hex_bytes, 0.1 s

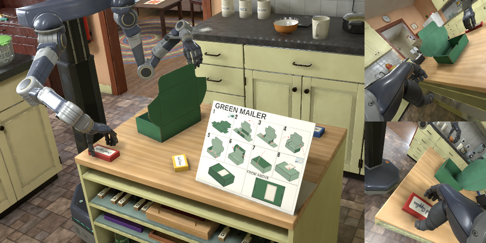R -398 852 1476, 1 100 1, 57 -1 82, 72, tips 15 3 124, 21 90 125, 4 91 125, -13 91 122, -28 93 108. L -26 752 2009, 8 91 -41, -19 42 89, 47, tips 15 -16 124, 21 -77 125, 4 -78 125, -13 -78 122, -27 -80 109. Base. Camera 885, -4 46 89, 100 9 0

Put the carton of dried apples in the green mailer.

7FF7FF80F8008008004598017C3800800811800800800800800800800800800800800800800800800800824800800800800800800800800800800800800800800800800800800
